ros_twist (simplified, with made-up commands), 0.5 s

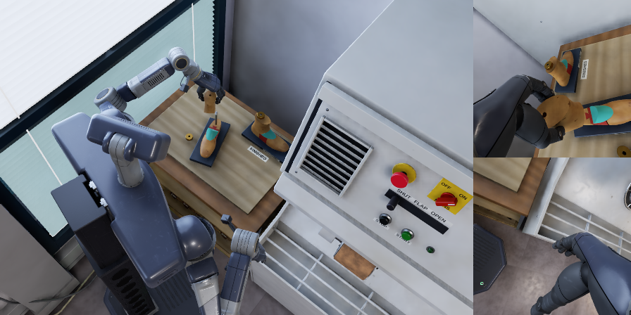R 223 -270 238, -42 0 -91, 91 0 -42, 96, tips 15 -12 123, 21 106 124, 4 106 125, -13 107 122, -28 104 102. L 509 324 246, 1 1 -100, -78 63 0, 40, tips 14 -20 124, 23 -75 125, 6 -74 125, -10 -43 56, -22 -42 51. Base. Camera -112 -570 1666, 33 38 -86, 81 -59 6

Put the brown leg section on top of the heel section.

right_twist: {linear: {x: 0.000, y: 0.000, z: 0.000}, angular: {x: 0.00, y: 0.00, z: 0.00}}
right_gripper: {position: 0.096}
right_thumb: {thumb_x: 0.000, thumb_y: 0.000, thumb_z: 0.000}
right_index: {index_x: 0.000, index_y: 0.000, index_z: 0.000}
right_middle: {middle_x: 0.000, middle_y: 0.000, middle_z: 0.000}
right_ring: {ring_x: 0.000, ring_y: 0.000, ring_z: 0.000}
right_little: {little_x: 0.000, little_y: 0.000, little_z: 0.000}
left_twist: {linear: {x: 0.022, y: -0.042, z: -0.017}, angular: {x: 0.00, y: 0.01, z: -0.57}}
left_gripper: {position: 0.025}
left_thumb: {thumb_x: 0.000, thumb_y: 0.000, thumb_z: 0.000}
left_index: {index_x: 0.000, index_y: 0.000, index_z: 0.000}
left_middle: {middle_x: 0.000, middle_y: 0.000, middle_z: 0.000}
left_ring: {ring_x: 0.000, ring_y: 0.000, ring_z: 0.000}
left_little: {little_x: 0.000, little_y: 0.000, little_z: 0.000}
cmd_vel: {linear: {x: 0.000, y: 0.000}, angular: {z: 0.000}}
